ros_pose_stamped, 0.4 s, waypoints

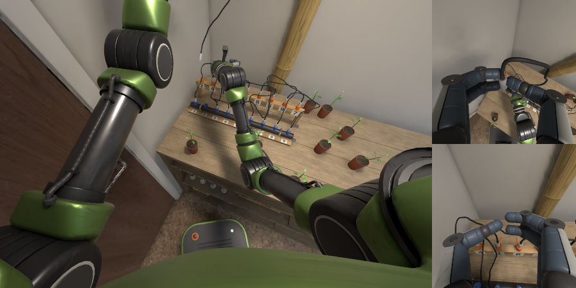R 801 -165 1142, 84 -43 -35, -43 -90 6, 3, tips 0 -11 130, 12 10 131, -12 9 131. L 787 -42 1495, 65 2 -76, -7 -99 -9, 5, tips 0 11 128, 12 -11 130, -12 -12 131. Base. Camera 103 -10 1610, 50 -7 -86, -13 -99 0
right_pose: {position: {x: 0.8010, y: -0.1652, z: 1.1421}, orientation: {x: 0.804, y: -0.166, z: 0.551, w: 0.151}}
right_gripper: {position: 0.0031}
right_thumb: {thumb_x: 0.0000, thumb_y: -0.0106, thumb_z: 0.1300}
right_index: {index_x: 0.0115, index_y: 0.0101, index_z: 0.1311}
right_middle: {middle_x: -0.0115, middle_y: 0.0092, middle_z: 0.1305}
left_pose: {position: {x: 0.7871, y: -0.0416, z: 1.4948}, orientation: {x: -0.937, y: 0.046, z: -0.345, w: 0.030}}
left_gripper: {position: 0.0054}
left_thumb: {thumb_x: 0.0000, thumb_y: 0.0110, thumb_z: 0.1282}
left_index: {index_x: 0.0115, index_y: -0.0113, index_z: 0.1303}
left_middle: {middle_x: -0.0115, middle_y: -0.0117, middle_z: 0.1308}
base: {forward: 0.0000, left: 0.0000, turn_left: 0.000}

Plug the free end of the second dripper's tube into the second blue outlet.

right_pose: {position: {x: 0.8011, y: -0.1651, z: 1.1420}, orientation: {x: 0.804, y: -0.166, z: 0.551, w: 0.151}}
right_gripper: {position: 0.0029}
right_thumb: {thumb_x: 0.0000, thumb_y: -0.0105, thumb_z: 0.1300}
left_pose: {position: {x: 0.7862, y: -0.0420, z: 1.4970}, orientation: {x: -0.937, y: 0.046, z: -0.344, w: 0.030}}
left_gripper: {position: 0.0000}
left_thumb: {thumb_x: 0.0000, thumb_y: 0.0047, thumb_z: 0.1249}
left_index: {index_x: 0.0115, index_y: -0.0062, index_z: 0.1274}
left_middle: {middle_x: -0.0115, middle_y: -0.0056, middle_z: 0.1276}
